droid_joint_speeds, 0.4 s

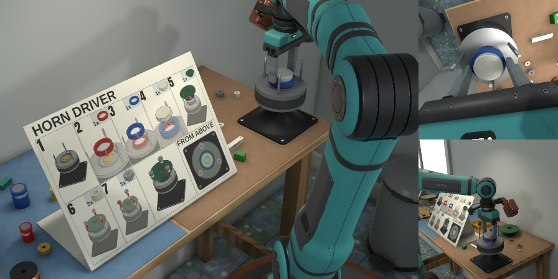R joints 31 -23 121 0 82 -40, 371 -187 149, 0 0 -100, -16 99 0, 66. Base. Camera -501 712 818, 65 -50 -58, -61 -79 0

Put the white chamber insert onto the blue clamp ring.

[0.00, 0.00, -0.12, 0.00, 0.12, 0.00, 0.40, 0.000, 0.000, 0.000]
